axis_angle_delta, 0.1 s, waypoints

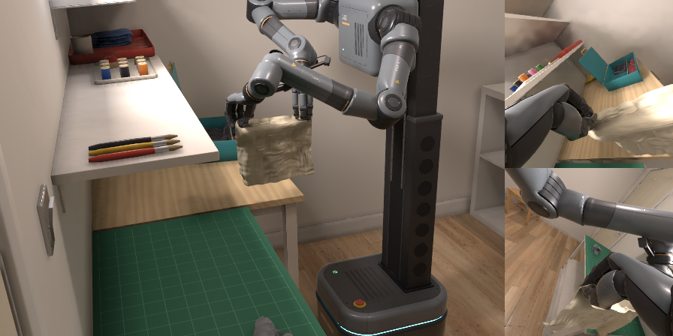R 376 202 1064, 5 12 -99, 33 94 13, 0, tips 14 46 120, 24 54 124, 6 57 124, -13 51 121. L 582 202 1064, 9 -24 -97, -36 90 -26, 0, tips 16 -47 121, 24 -56 124, 6 -56 124, -13 -51 121. Base. Camera 957 1779 1581, -23 -90 -38, -96 27 -6

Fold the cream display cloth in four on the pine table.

right position: -0.1 0.0 0.0; rotation: -0.56 0.24 0.80 0.8; gripper: 0.0; thumb: 0.6 1.6 -0.8; index: -0.1 -1.2 -0.5; middle: 0.0 -0.7 -0.3; ring: 0.0 0.1 0.0
left position: 0.1 0.1 -0.1; rotation: -0.55 0.80 0.25 0.5; thumb: 0.3 -1.6 -0.8; index: -0.1 1.4 -0.6; middle: 0.0 0.5 -0.2; ring: 0.0 0.0 0.0
base: 0.0 0.0 -0.1
